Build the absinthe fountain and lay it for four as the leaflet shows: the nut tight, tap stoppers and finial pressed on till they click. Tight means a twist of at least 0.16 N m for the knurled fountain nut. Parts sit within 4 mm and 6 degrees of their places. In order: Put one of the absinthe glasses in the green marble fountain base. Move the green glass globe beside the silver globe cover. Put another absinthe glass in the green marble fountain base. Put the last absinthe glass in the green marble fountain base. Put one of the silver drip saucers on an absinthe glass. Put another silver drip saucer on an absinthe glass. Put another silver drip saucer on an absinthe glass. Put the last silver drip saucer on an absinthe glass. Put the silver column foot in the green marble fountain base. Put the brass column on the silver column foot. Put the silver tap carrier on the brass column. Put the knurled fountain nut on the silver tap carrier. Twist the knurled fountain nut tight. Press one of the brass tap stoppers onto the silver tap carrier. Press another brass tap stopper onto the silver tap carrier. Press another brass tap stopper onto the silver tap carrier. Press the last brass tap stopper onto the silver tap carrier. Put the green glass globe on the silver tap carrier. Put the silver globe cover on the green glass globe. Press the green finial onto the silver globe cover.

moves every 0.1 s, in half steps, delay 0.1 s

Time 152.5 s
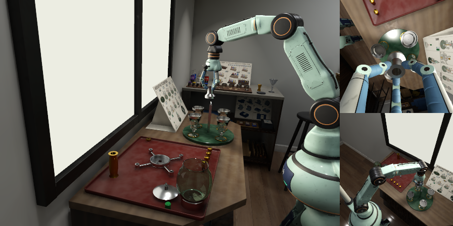C518 R557569574500600499457501590028t500479646i519510646m479512646e617491513

R514526538
R508522518501502499500
R503512506
R500504500
hold
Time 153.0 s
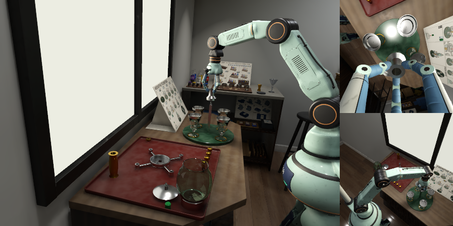C518 R560574583500600499460501592028t500479646i519510646m479512646e616495519

hold
R500502500
R501506499503500500500
R503508497
R503508497
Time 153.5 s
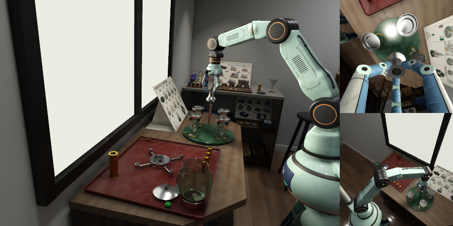C518 R560575583500600501460499592028t500479646i519510646m479512646e617495519

R500508500
R500510500
R500510500
R500508500
R500508500
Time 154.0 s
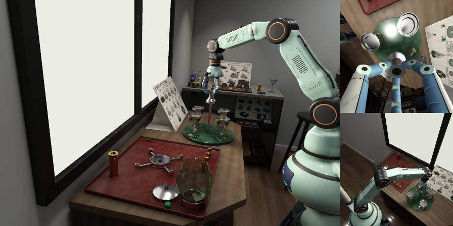C518 R561578583500600501460499592028t500479646i519510646m479512646e616495519

R500508500
R500508500
R500508500
R501508499
R501508499
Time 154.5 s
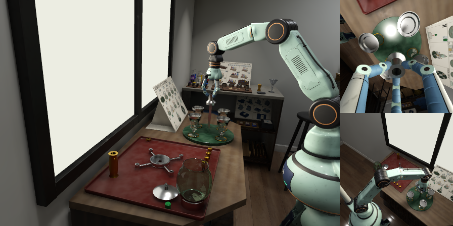C518 R560581583500600501460499592028t500479646i519510646m479512646e616495519

R500508500
R500508500
R500508500
R500506500
hold
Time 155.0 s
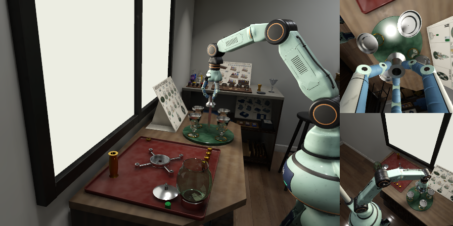C518 R561583583500600501460499592028t500479646i519510646m479512646e616496520

hold
R500518500t500510496i484492492m515491492
R500540500
R500552500
R499552499500500497500
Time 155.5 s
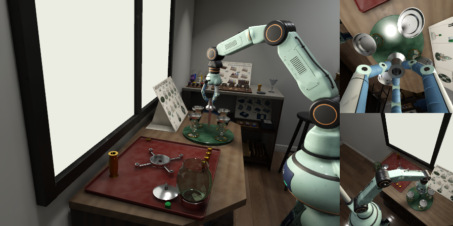C518 R561589583500600501460499592028t500479646i519511646m479511646e615497521

R496548499497500486500
R494546500494500475500
R490546502492500468500
R490546502490500466500
R492548500490500466500i487492494m517493493
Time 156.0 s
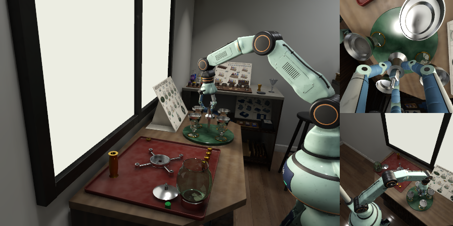C518 R560602583519598496461511592028t500478646i517510644m477510646e606508527

R492550500490500466500
R492552500492498468500t500512495i490492496m519495492
R492554500492498471500
R494556500495500482500
R497560500i489494496m522496491
